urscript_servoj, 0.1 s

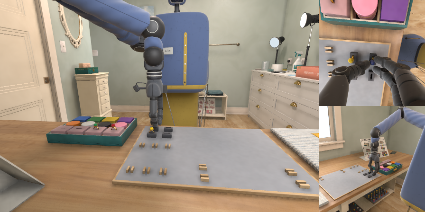R joints 111 25 -119 127 -64 3 6, 577 -62 813, 0 0 -100, -100 -3 0, 7, tips 0 -16 177, 15 15 179, -15 13 178. Torso joints 588. Base. Camera 1246 64 1059, -95 -16 -26, -15 99 -2
servoj([1.9288, 0.4409, -2.0687, 2.2092, -1.1159, 0.0595, 0.0998])
rq_move(242)
set_thumb([0.000, -0.016, 0.177])
set_index([0.015, 0.015, 0.179])
set_middle([-0.015, 0.013, 0.178])
set_torso([0.588])
set_base([0.000, 0.000, 0.0000])

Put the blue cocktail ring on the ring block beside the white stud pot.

rq_move(255)
set_thumb([0.000, -0.016, 0.176])
set_middle([-0.015, 0.007, 0.178])
set_base([0.000, 0.000, -0.0002])
